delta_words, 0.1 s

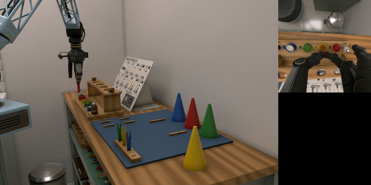R -364 239 1484, -5 99 11, -38 -12 92, 0, tips 0 -12 175, 30 94 176, 0 9 177, -30 94 176. Base. Camera 411, -1 22 98, 100 4 0

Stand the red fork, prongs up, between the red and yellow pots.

R right 5 down 2 away 45 tipaway 1 cw 1t500508496i500500500m500487494r500500500 B500500500
